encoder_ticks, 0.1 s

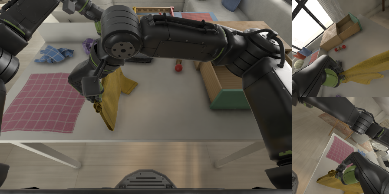R joints 90 7 -75 109 80 -70 25, 325 148 1056, 0 0 -100, 20 98 0, 1, tips 15 36 125, 21 51 126, 8 52 126, -13 48 122, -28 49 109. L joints 90 28 -71 55 106 -80 -49, 611 147 1052, 1 1 -100, -25 97 1, 0, tips 16 -39 124, 22 -53 126, 2 -48 124, -12 -47 122, -28 -49 109. Torso joints 416. Base. Head 0 54. Camera 97 2 1375, 59 0 -81, 0 -100 0
3074,2131,1191,3289,2956,1254,2328,1,15,36,125,21,51,126,8,52,126,-13,48,122,-28,49,109,3066,2366,1240,2668,3254,1134,1487,0,16,-39,124,22,-53,126,2,-48,124,-12,-47,122,-28,-49,109,416,0,0,2048,2048,2662

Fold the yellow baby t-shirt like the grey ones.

3102,2096,1211,3247,2980,1238,2325,0,21,83,96,18,24,112,5,38,118,-12,47,121,-28,49,109,3091,2371,1252,2641,3259,1096,1472,0,22,-82,97,18,-26,112,5,-39,118,-12,-48,122,-28,-49,109,416,0,0,2048,2048,2662
